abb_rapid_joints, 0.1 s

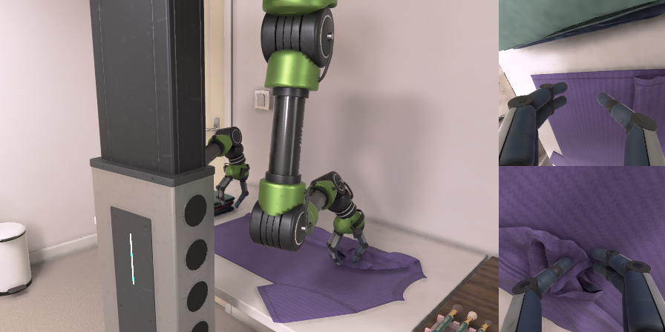R joints -9 -16 110 -33 -69 -122, 408 -226 24, 2 1 -100, -72 70 -1, 31, tips 0 -25 146, 12 24 147, -12 23 147. L joints 7 2 104 14 -90 154, 456 248 86, -33 5 -94, 86 -39 -32, 44, tips 0 31 146, 12 -29 147, -12 -30 147. Torso joints 671. Base. Camera -679 -652 590, 79 57 -25, 59 -81 1
T_ROB_R: MoveAbsJ [-8.9,-16.2,110.1,-33.1,-69.5,-121.6], vmax, fine, tool0;
T_ROB_R: g_MoveTo 31.1;
T_ROB_R: Set_thumb [0.0,-24.7,145.6];
T_ROB_R: Set_index [11.5,23.6,146.7];
T_ROB_R: Set_middle [-11.5,23.5,146.6];
T_ROB_L: MoveAbsJ [6.5,2.0,104.3,14.4,-90.0,153.6], vmax, fine, tool0;
T_ROB_L: g_MoveTo 43.7;
T_ROB_L: Set_thumb [0.0,31.3,145.5];
T_ROB_L: Set_index [11.5,-29.5,146.9];
T_ROB_L: Set_middle [-11.5,-29.6,146.7];
Set_torso [670.9];
Set_base [0.0,0.0,0.0];

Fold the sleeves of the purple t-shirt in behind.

T_ROB_R: MoveAbsJ [-8.9,-16.3,110.0,-33.1,-69.4,-121.6], vmax, fine, tool0;
T_ROB_R: g_MoveTo 29.3;
T_ROB_R: Set_thumb [0.0,-23.7,145.6];
T_ROB_R: Set_index [11.5,22.6,146.7];
T_ROB_R: Set_middle [-11.5,22.5,146.6];
T_ROB_L: Set_thumb [0.0,31.0,145.5];
T_ROB_L: Set_index [11.5,-29.4,146.9];
T_ROB_L: Set_middle [-11.5,-29.0,146.7];
